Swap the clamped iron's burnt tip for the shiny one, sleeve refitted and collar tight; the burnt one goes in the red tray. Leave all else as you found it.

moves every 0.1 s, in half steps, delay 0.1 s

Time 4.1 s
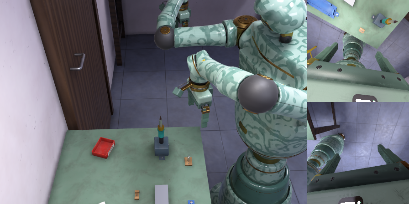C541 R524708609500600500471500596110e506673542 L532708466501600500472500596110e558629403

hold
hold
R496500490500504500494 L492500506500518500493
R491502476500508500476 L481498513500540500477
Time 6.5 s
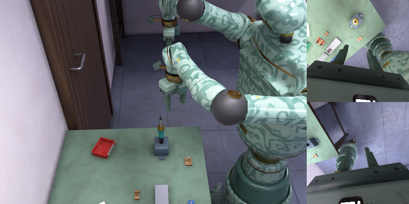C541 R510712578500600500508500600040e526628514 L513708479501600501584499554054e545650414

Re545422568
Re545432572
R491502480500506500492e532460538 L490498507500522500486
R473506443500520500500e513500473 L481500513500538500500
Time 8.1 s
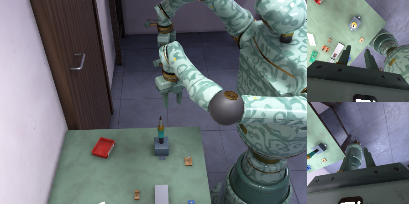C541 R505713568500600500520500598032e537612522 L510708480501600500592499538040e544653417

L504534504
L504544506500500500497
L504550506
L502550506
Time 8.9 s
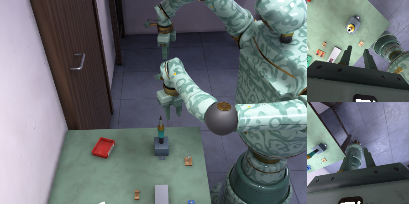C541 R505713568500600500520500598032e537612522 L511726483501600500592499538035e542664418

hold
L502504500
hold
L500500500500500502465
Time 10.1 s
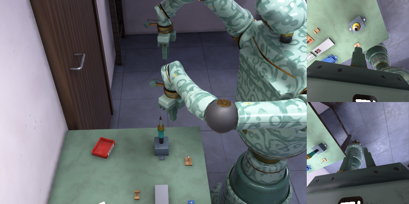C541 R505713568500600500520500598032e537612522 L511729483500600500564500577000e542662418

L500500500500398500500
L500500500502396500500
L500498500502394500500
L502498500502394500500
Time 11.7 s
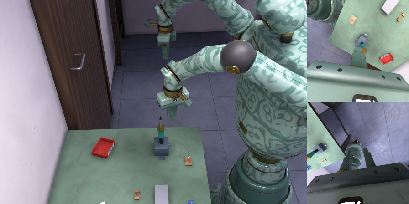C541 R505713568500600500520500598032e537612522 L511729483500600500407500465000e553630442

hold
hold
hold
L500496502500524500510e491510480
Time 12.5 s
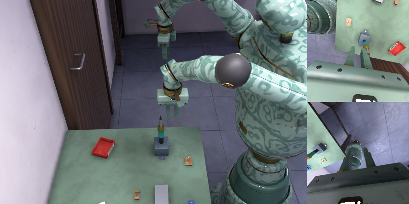C541 R505712568500600500520500598032e537612522 L511727483500600501400500506028e549635434

L492488504498606500511
L494488506500606500500
L494490506500606500500
L492492504500606502500
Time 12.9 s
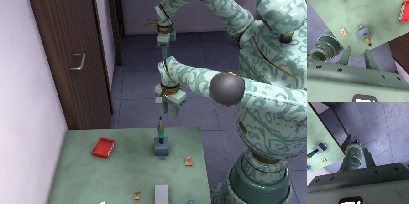C541 R505713568500600500520500598032e537612522 L508725484500600501432500574039e545645427

L492492506500606502500
L492494506498606500500
L492496506498604500500
L492498506498606500500
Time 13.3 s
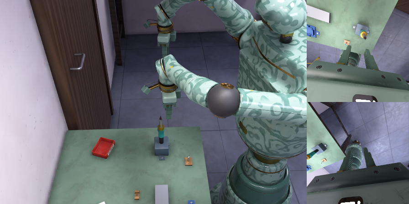C541 R505713568500600500520500598032e537612522 L506723485500600501503499600039e543653424

L492498504500606500500
L492500506500608502500
L492502506500606502500
L492502506498606502500
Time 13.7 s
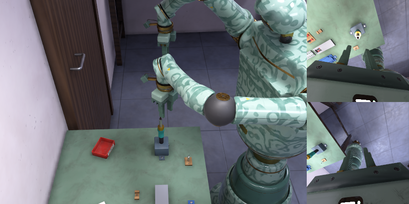C541 R505713568500600500520500598032e537612522 L504723486500600501572500569039e541661424

L492502506498604500500
L492504506500606500500
L490506506500606502500
L490506506500606502500
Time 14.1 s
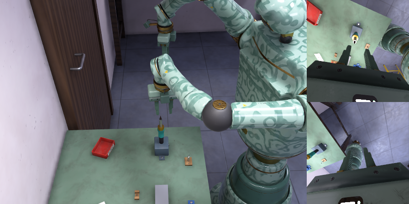C541 R505713568500600500520500598032e537612522 L502724487500600501600500501039e541669426

L492504506498606502500
L492506506498608500500
L492506506500604500500
L492504506500588502500
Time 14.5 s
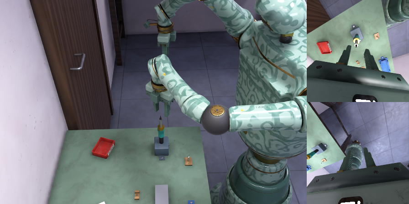C541 R505713568500600500520500598032e537612521 L500725488500600500572500431039e541676429

L494502504500568502500
L498502502500536500500
L500500500500512500500
hold
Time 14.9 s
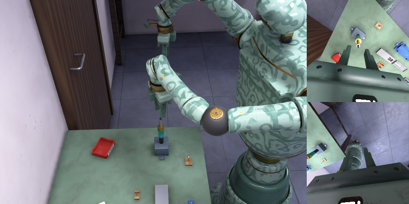C541 R505713568500600500520500598032e537612521 L499726489500600501540500408039e541680431

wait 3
L502498500
hold
L502498500
hold
hold
L502508500
L502518500500500500497
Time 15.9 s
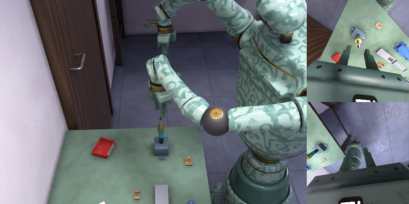C541 R505713568500600500520500598032e537612522 L499726489500600500540500408039e541680431

L500534500
L500546502
L500550502
L502552500
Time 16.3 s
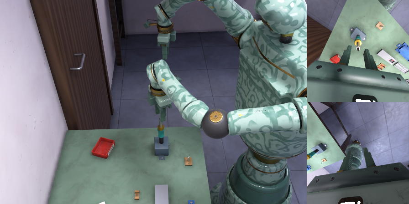C541 R505713568500600500520500598032e537612522 L499733489500600500540500408036e542684432

L502552500
L500550500
L500538502
L500526500
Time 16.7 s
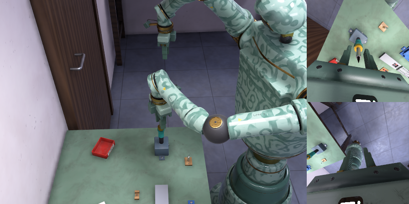C541 R505713568500600500520500598032e537612522 L499742489500600500540500408036e543690433

L502512500
hold
hold
L500498500500500500464
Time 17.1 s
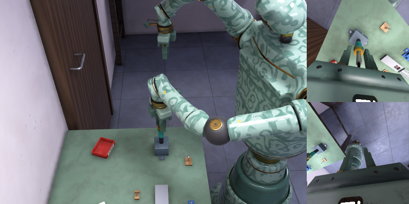C541 R505713568500600500520500598032e537612522 L499747489500600500540500408036e544693433

hold
hold
hold
L500498504502494502500
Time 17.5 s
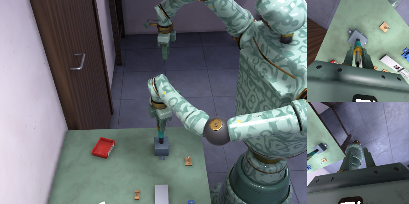C541 R505713568500600500520500598032e537612521 L499747489500600500540500408023e544693433

L500498504502460502500
L500498504500420500500
L498498504502398500500
L498498504502394500500
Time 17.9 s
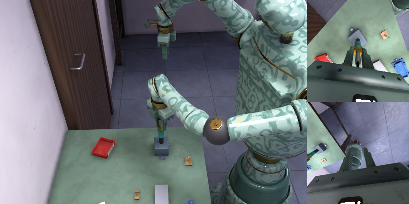C541 R505712568500600500520500598032e537612522 L499747489500600500570500429023e544692433

L498498504500392500500
L500498504500392500500
L500498504502394502500e494478496
L500498504502394502500
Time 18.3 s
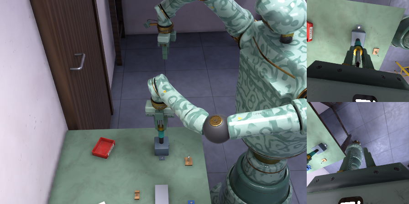C541 R505712568500600500520500598032e537612522 L499747489500600500599500488023e543689432

L500498502502394500500
L500498502502394500500
L500498504500396500500
L500498504502394500500
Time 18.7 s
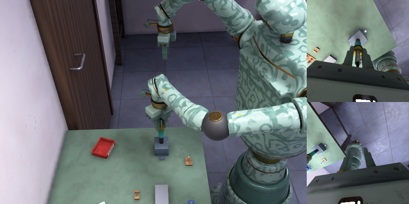C541 R505713568500600500520500598032e537612522 L499747489500600500575500566023e542685432

L500498504502394500500
L500498504502394500500
L500496504502396500500
L500496504502394500500
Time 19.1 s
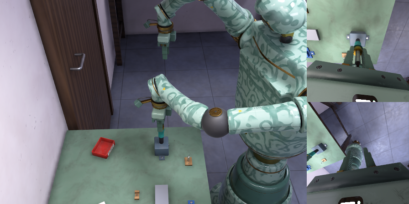C541 R505713568500600500520500598032e537612522 L499747489500600500509500600023e542682432

L500496504502394500500
L500496504502394500500
L500496504502396502500
L500496504502402502500e496474504
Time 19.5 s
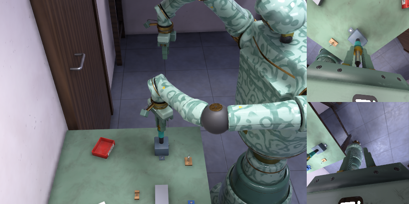C541 R505713568500600500520500598032e537612522 L499747489500600500438500579023e541678432

L498496504502438502500
L498496506502474502500
hold
hold
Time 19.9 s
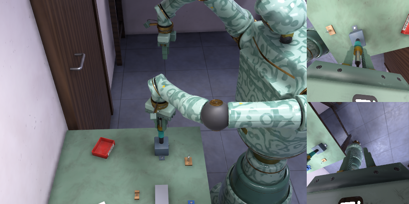C541 R505712568500600500520500598032e537612521 L499747489500600500414500550023e541675433

L498496506502500502511
hold
hold
hold
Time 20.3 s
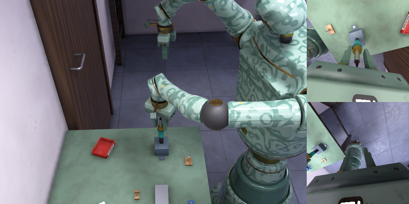C541 R505713568500600500520500598032e537612521 L499747489500600500413500550034e541675433

L502500498500508500500
L502500498500544500500
L502500500500582500500
L502500500500602500500
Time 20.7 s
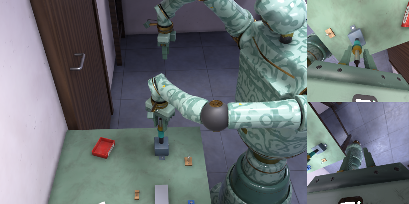C541 R505713568500600500520500598032e537612522 L499747489500600501426499567034e541676433

L502500500498610500500
L500498500498610500500
L500500500498610500500
L502500500500606500500
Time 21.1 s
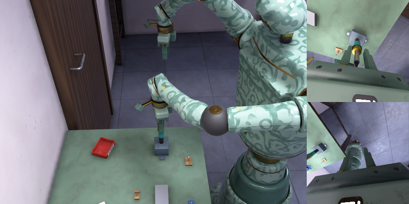C541 R505713568500600500520500598032e537612521 L499747489500600500495500600034e541680432

L502500500500608500500
L502500500500610502500
L502500500500608502500
L502500500500610500500
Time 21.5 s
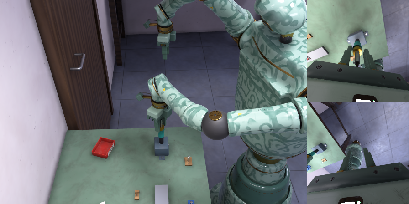C541 R505713568500600500520500598032e537612521 L499747489500600501566500575034e542684432

L500498500498610500500
L500498500498608500500e504508504
L502498500500608502500
L502500500500610502500
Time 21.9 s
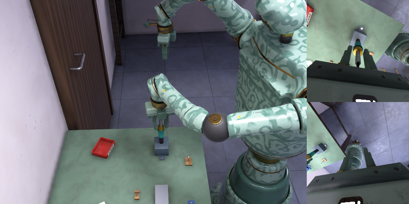C541 R505713568500600500520500598032e537612521 L499747489500600500600500506034e543688432

L502502500500610500500
L500500502498608500500
L500498502500608500500
L502498500500608502500
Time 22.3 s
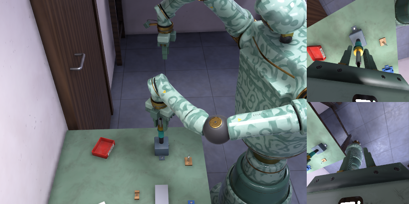C541 R505713568500600500520500598032e537612522 L499747489500600500574500433034e544691433

L502500498500608502500
L500500498500608500500
L500498500500608500500
L502500502500608502500
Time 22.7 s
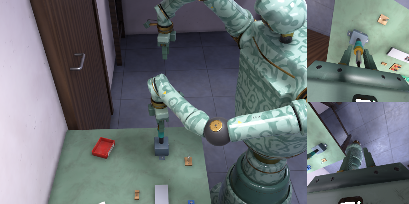C541 R505713568500600500520500598032e537612522 L499747489500600501506501400034e544693433

L502500500500610502500
L502500500500610500500
L500498500500608500500
L500500500500608502500
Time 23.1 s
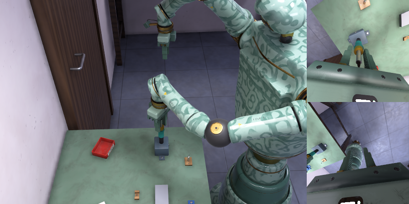C541 R505713568500600500520500598032e537612522 L499747489500600501441501419034e545696434

L500498500500602502500
L502500500498566500500
hold
L502500502500504500500
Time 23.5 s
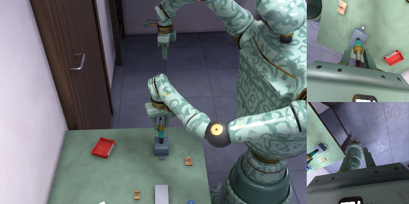C541 R505713568500600500520500598032e537612522 L499747489500600500403500474034e546698435

L500498500500500500466
hold
L502498500
hold
L502498500500492500500
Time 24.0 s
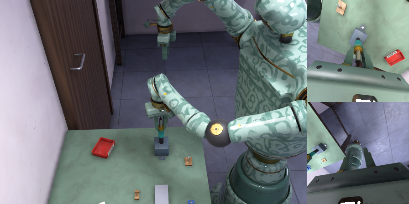C541 R505713568500600500520500598032e537612522 L499747489500600500403500475023e546697435

L502498500502456500500
L502498500502416500500
L502498500500396500500
L504498500500390500500
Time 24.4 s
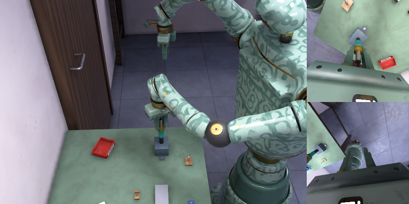C541 R505713568500600500520500598032e537612522 L498747489500600500415500447023e546697435

L504498500500390500500e494484492
L506498500500392500500
L506498502502392500500
L506498502502390498500
